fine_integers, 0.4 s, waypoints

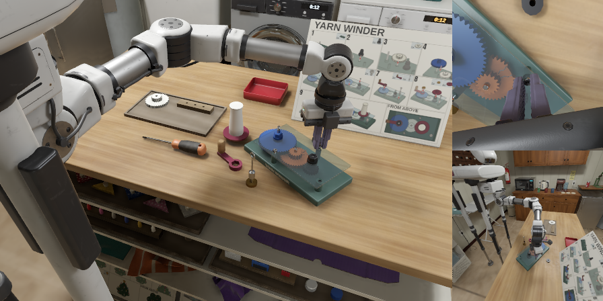R 687 -400 893, 0 0 -100, 45 -89 0, 9. Base. Camera -60 -451 1470, 71 29 -64, 37 -93 -1
68691,-39981,89297,-30537,-7239,-31,919,0,0,0

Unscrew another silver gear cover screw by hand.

68694,-39968,89485,-24390,-19829,-92,653,-17,27,0
